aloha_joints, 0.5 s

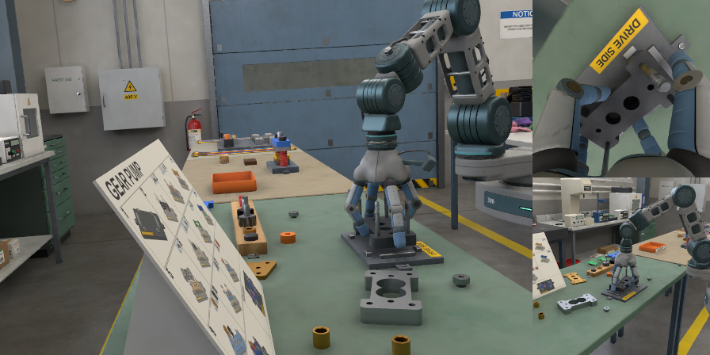R joints 0 -19 18 113 1 49 33, 566 113 897, 1 -1 -100, 97 -25 1, 50, tips 0 -34 156, 98 0 156, 0 36 157, -97 0 156. Torso joints 571. Base. Camera 1122 1009 1177, -33 -93 -16, -94 34 -6
[-0.004, -0.325, 0.322, 1.966, 0.013, 0.850, 0.569, 0.31, 0.000, -0.034, 0.156, 0.098, 0.000, 0.156, 0.000, 0.036, 0.157, -0.097, 0.000, 0.156, 0.571, 0.000, 0.000, 0.000]

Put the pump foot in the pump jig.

[-0.001, -0.325, 0.336, 1.981, 0.007, 0.806, 0.569, 0.22, 0.000, 0.005, 0.134, 0.098, 0.000, 0.156, 0.000, -0.022, 0.110, -0.098, 0.000, 0.156, 0.571, 0.000, 0.000, 0.000]
